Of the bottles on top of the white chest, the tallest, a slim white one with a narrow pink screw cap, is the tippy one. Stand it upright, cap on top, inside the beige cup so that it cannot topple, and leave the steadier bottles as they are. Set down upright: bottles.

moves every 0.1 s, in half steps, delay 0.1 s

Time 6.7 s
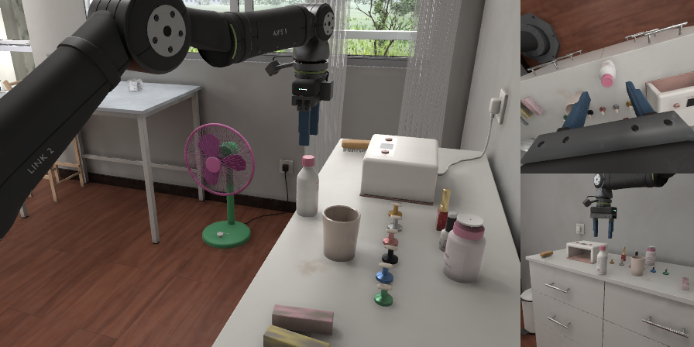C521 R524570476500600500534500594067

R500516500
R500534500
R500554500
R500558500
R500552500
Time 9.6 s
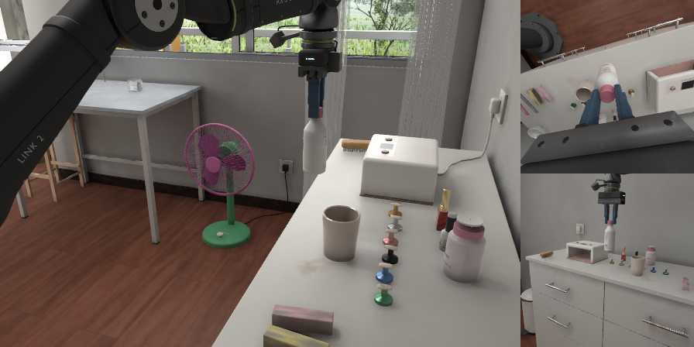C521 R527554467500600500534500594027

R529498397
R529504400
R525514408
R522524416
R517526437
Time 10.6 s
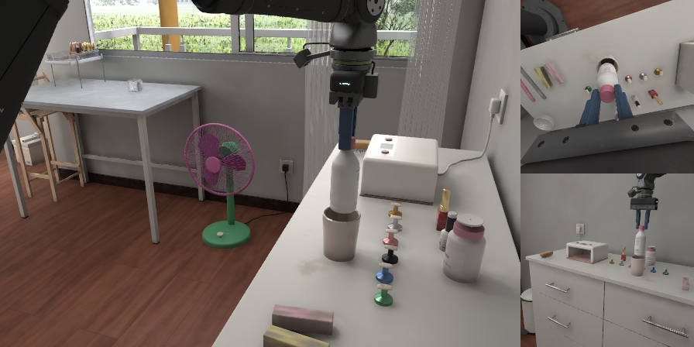C521 R536559434500600500534500594027

hold
R500512503
R498528504
R498548504
R499560501
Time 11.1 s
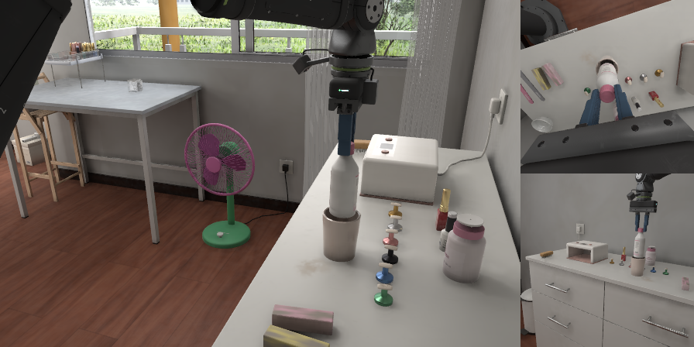C521 R536565435500600500534500594027

R500568500
R500568500
R500560500
R499544499
R500528500
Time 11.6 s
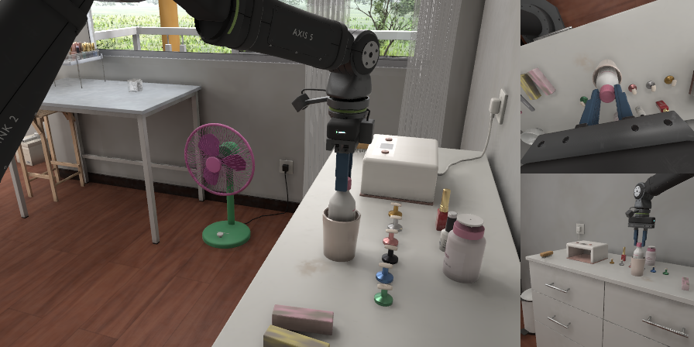C521 R535580435500600500534500594027

R500516500
hold
R500502500
hold
hold
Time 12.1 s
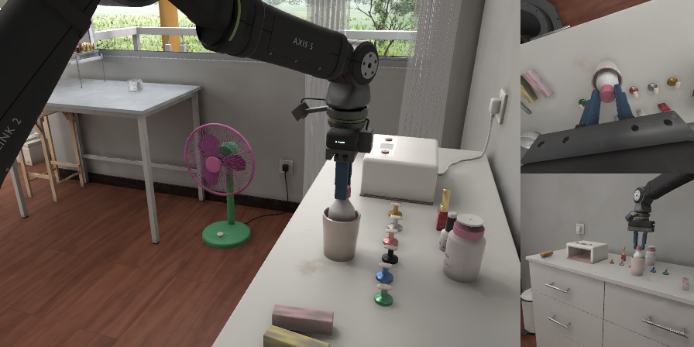C521 R535583435500600500534500594027

R500504500500500500532
hold
hold
hold
hold
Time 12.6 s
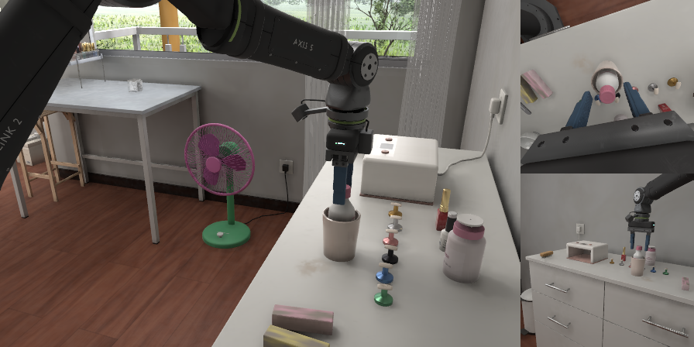C521 R535583435500600500534500594059

hold
R500492500500500500508
R500480500
R500460500500500500514
R500438500
R500422500500500500515
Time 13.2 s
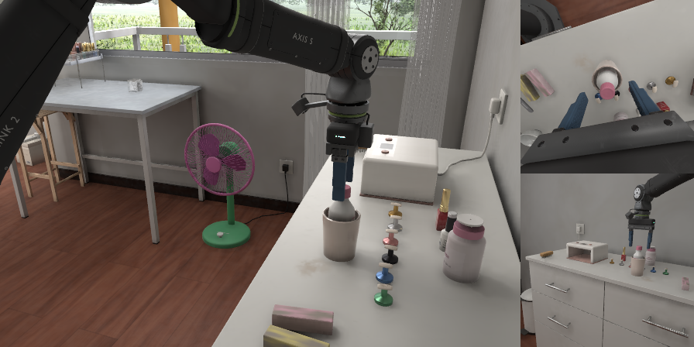C521 R535579435500600500534500594081

R500420500
R500432500500500500514
R500448500
R500474500
R500488500
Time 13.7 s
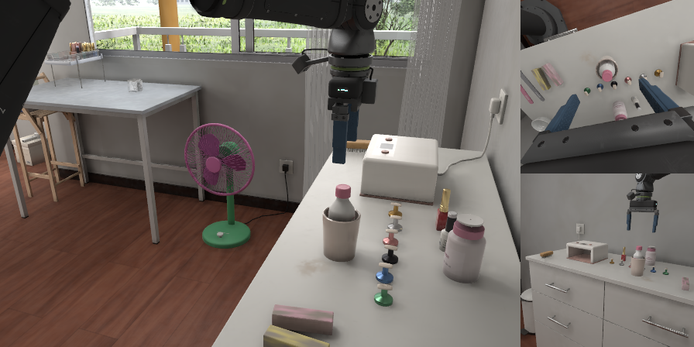C521 R536561435501600500534500594110

hold
hold
hold
hold
hold
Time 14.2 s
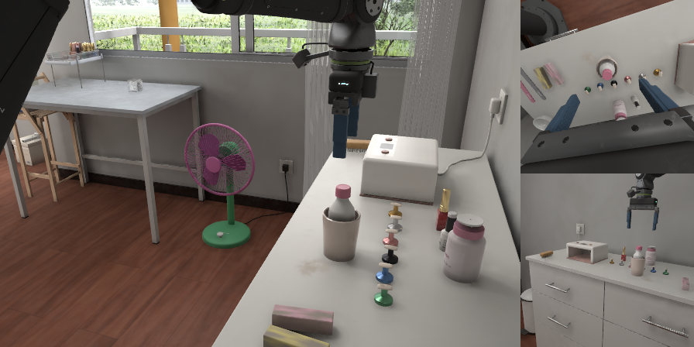C521 R535559435500600500534500594110

hold
hold
hold
hold
hold
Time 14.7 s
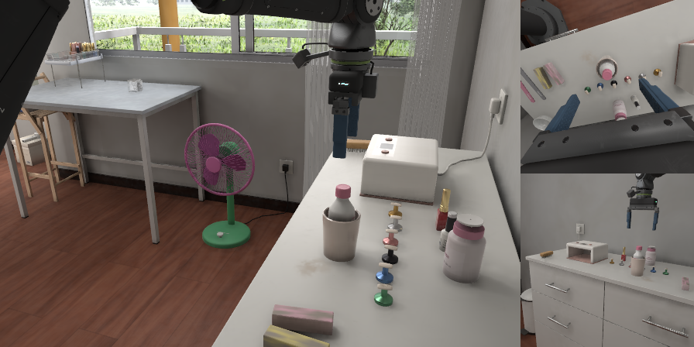C521 R536559435500600500534500594110

done
